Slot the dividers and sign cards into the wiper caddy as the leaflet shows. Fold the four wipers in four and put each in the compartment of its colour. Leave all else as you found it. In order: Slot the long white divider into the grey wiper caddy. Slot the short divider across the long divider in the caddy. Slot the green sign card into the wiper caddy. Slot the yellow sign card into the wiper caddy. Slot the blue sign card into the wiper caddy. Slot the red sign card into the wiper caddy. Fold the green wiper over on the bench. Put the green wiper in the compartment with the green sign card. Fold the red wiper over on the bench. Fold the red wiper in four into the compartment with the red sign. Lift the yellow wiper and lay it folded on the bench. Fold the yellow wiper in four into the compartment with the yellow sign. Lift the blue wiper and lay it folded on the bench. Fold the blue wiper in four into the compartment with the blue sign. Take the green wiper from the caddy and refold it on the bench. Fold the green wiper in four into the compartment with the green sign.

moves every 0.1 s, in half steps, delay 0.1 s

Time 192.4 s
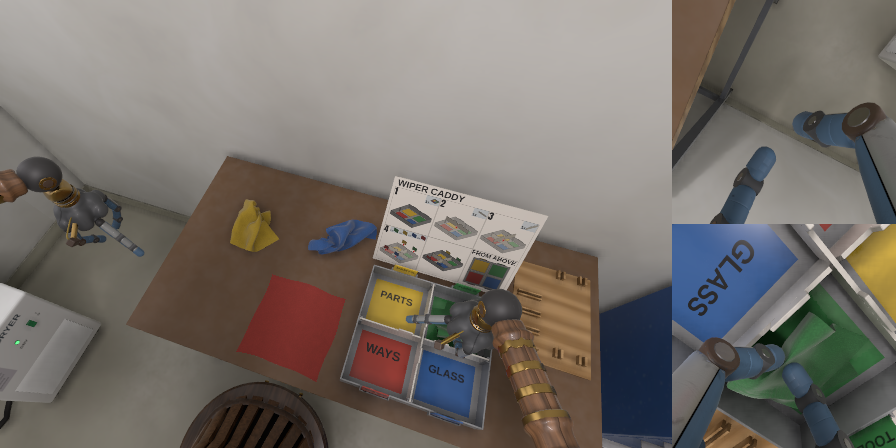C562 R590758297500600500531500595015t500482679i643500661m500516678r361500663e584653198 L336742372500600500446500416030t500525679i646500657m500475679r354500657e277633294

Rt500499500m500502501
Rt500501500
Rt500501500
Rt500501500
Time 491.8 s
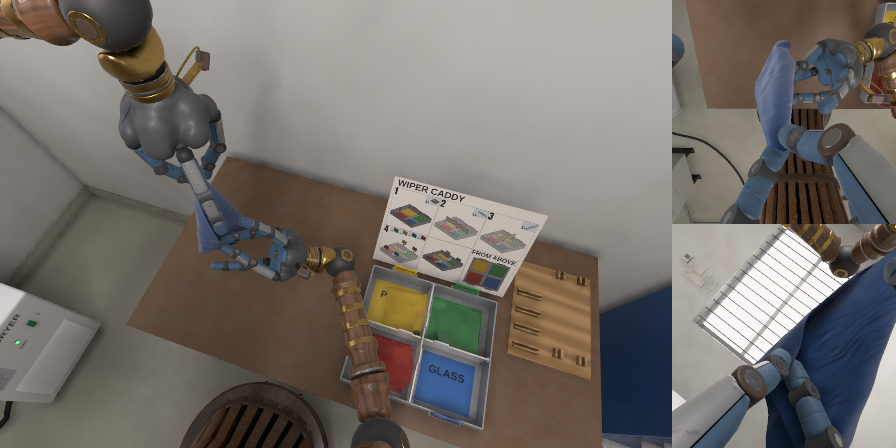C562 R447684330413452494493501600000t500496681i616500677m500511683r385500677e525700233 L447629339500600500588500547000t500507678i615500677m498492679r384500677e345572351

R504506493501502496500 L494508493500480500500
R507506494499502496500 L494508493500478500500
R507508494499500494500 L497508495502476500500
R506508492498500492500 L497508495502476500500
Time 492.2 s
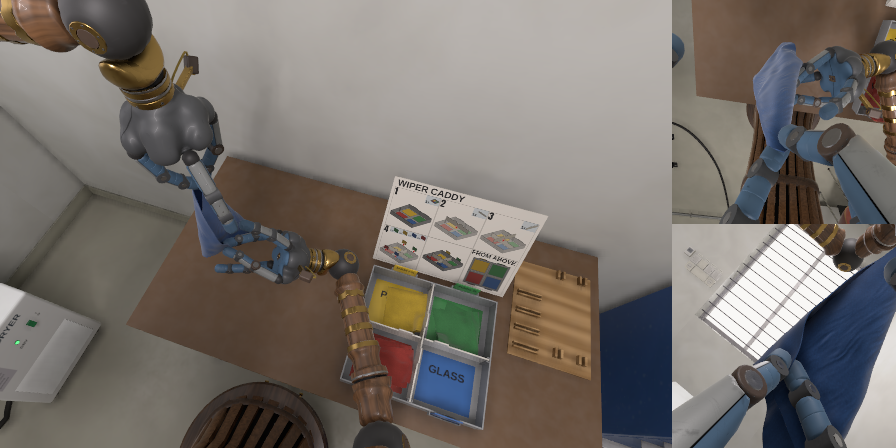C562 R448686330411454495494502600000t500496681i616500677m500511683r385500677e526700231 L446631339500600500579500562000t500507678i615500677m498492679r384500677e343572350

R508508492499502494500 L494508493500476500500
R508508492499502494500 L494508493500476500500e495494497
R508508492498500492500 L495508495500474500500e495494497
R508506492498500492500 L495510495500474500500e496498499
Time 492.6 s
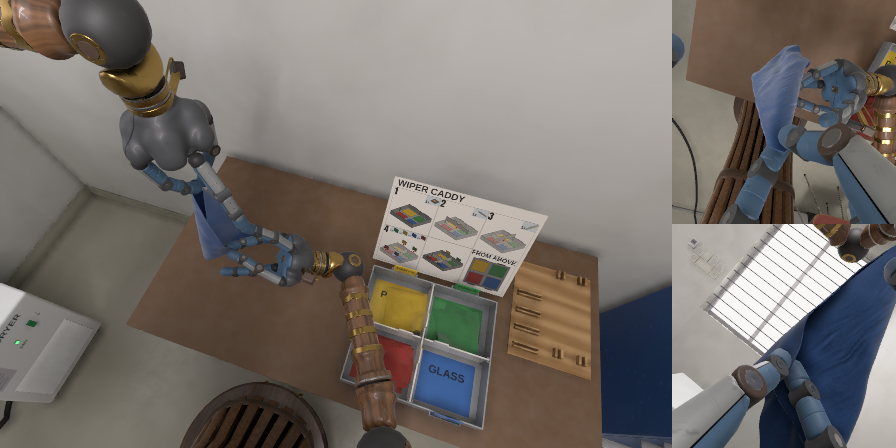C562 R450688329409459497495504600000t500496681i616500677m500510683r385500677e528700228 L446633338500600501565499576000t500507678i615500677m498492679r384500677e342570350

R510506491498502492500 L494510493500474500500e496498499
R508508492498502490500 L494510493500472500500t500472479e496498499
R510508491498502490500 L494510493500472500500e496498499
R513506493498502490500 L494510493500472500500e496500499
